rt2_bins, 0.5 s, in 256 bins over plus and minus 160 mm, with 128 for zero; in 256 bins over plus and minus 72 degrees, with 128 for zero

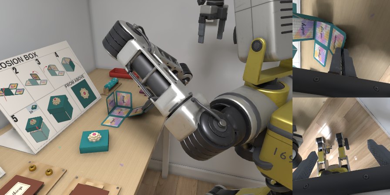R 358 -187 292, 0 0 -100, 0 -100 0, 110. L 427 91 38, 53 37 -77, -63 -44 -64, 4. Base. Camera -167 557 462, 70 -55 -45, -62 -78 0

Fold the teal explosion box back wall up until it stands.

0 128 128 128 128 128 128 0 133 130 139 127 131 128 252 128 128 128
